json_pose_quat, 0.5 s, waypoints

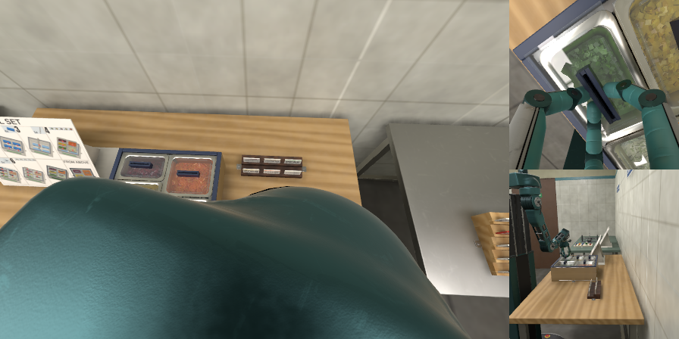R -33 453 143, -4 13 -99, 83 -56 -10, 15, tips 0 -13 149, 18 11 152, -11 6 149. Base. Camera 82 30 846, 35 20 -91, 49 -87 0
{"arm": {"position": [-0.033, 0.453, 0.143], "rotation": [0.065, -0.882, -0.467, -0.012], "gripper": 0.015, "thumb": [0.000, -0.013, 0.149], "index": [0.018, 0.011, 0.152], "middle": [-0.011, 0.006, 0.149]}, "base": [0.000, 0.000, 0.000]}

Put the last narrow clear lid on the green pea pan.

{"arm": {"position": [-0.027, 0.451, 0.137], "rotation": [0.057, -0.881, -0.468, -0.025], "gripper": 0.001, "thumb": [0.000, -0.009, 0.147], "index": [0.004, 0.002, 0.145], "middle": [-0.003, 0.002, 0.145]}}
